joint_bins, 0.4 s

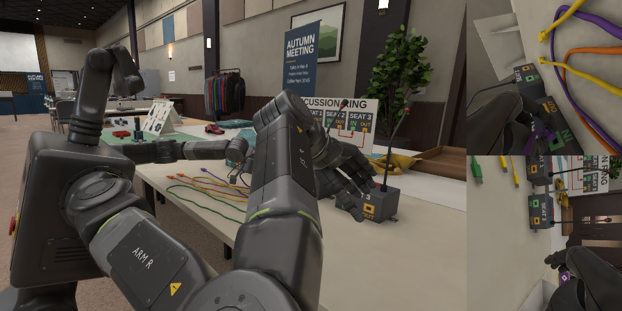R joints 123 89 -72 128 69 -83 -6, 469 -438 165, 31 -60 -74, 89 46 0, 96, tips 15 -12 123, 21 106 124, 4 106 125, -13 107 122, -28 104 102. L joints 99 18 -80 82 53 -36 -40, 717 -67 49, 86 -4 -51, 7 100 3, 0, tips 7 -42 122, 29 -53 125, 6 -45 63, -10 -43 56, -22 -42 51. Torso joints 110. Base. Camera 15 -660 365, 58 77 -24, 80 -60 0

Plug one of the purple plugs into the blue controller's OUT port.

128 128 128 128 128 128 128 255 128 128 128 128 128 128 128 128 128 128 128 128 128 128 128 145 122 114 122 146 113 111 0 127 130 129 127 127 129 128 128 128 128 128 128 128 128 128 128 128 128 128
